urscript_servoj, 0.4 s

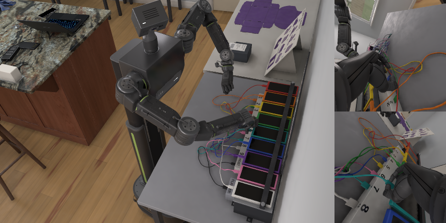R joints 71 2 -97 67 95 -45 -48, 484 149 99, 13 -1 -99, -21 98 -4, 3, tips 17 29 91, 16 49 91, 6 38 52, -8 37 47, -19 35 43. L joints 79 112 -125 130 115 -23 -104, 265 336 113, 37 4 -93, -19 98 -3, 13, tips 14 -22 90, 14 -58 92, 6 -37 63, -9 -34 56, -18 -33 50. Torso joints 860. Base. Camera 918 -864 1370, -49 51 -71, 79 60 -11
servoj([1.2405, 0.0401, -1.6873, 1.1685, 1.6609, -0.7802, -0.8341]) # right
rq_move(247) # right
set_thumb([0.017, 0.029, 0.091]) # right
set_index([0.016, 0.049, 0.091]) # right
set_middle([0.006, 0.038, 0.052]) # right
set_ring([-0.008, 0.037, 0.047]) # right
set_little([-0.019, 0.035, 0.043]) # right
servoj([1.3834, 1.9477, -2.1730, 2.2686, 1.9992, -0.4073, -1.8167]) # left
rq_move(215) # left
set_thumb([0.014, -0.022, 0.090]) # left
set_index([0.014, -0.058, 0.092]) # left
set_middle([0.006, -0.037, 0.063]) # left
set_ring([-0.009, -0.034, 0.056]) # left
set_little([-0.018, -0.033, 0.050]) # left
set_torso([0.860])
set_base([0.000, 0.000, 0.0000])

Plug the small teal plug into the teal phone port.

servoj([1.1496, 0.0739, -1.5751, 1.1165, 1.7694, -0.7573, -1.0127]) # right
rq_move(255) # right
set_thumb([0.020, 0.053, 0.073]) # right
set_index([0.021, 0.027, 0.072]) # right
set_middle([0.006, 0.038, 0.053]) # right
set_ring([-0.009, 0.037, 0.046]) # right
set_little([-0.018, 0.035, 0.043]) # right
servoj([1.3826, 1.9426, -2.1717, 2.2669, 1.9977, -0.4059, -1.8118]) # left
rq_move(214) # left
set_index([0.015, -0.058, 0.091]) # left
set_middle([0.006, -0.037, 0.062]) # left
set_ring([-0.009, -0.033, 0.056]) # left
set_little([-0.017, -0.033, 0.050]) # left
set_base([0.000, 0.000, -0.0003])
